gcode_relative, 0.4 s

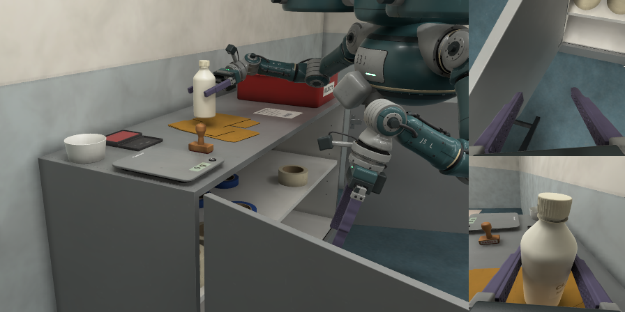R 457 -391 395, 86 42 -28, 44 -90 0, 66. L 361 304 250, 29 -7 -96, -45 -89 -7, 80. Camera 788 1005 659, -29 -91 -31, -95 30 1

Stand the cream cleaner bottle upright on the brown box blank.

T1 G91 G1 X-0.1 Y0.1 Z-8.5 A0.0 B0.0 C0.0 S60.1
